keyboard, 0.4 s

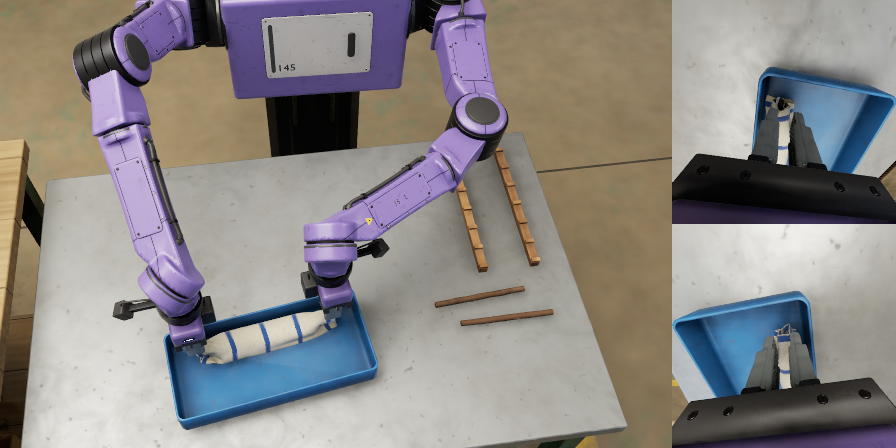R -230 1143 514, 0 100 -1, -28 1 96, 17. L -2 1143 581, 0 100 0, 28 0 -96, 17. Base. Camera 1209, 1 84 55, 100 -1 0

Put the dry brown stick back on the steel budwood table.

R> a46 r54 w26 L> d25 r54 w46
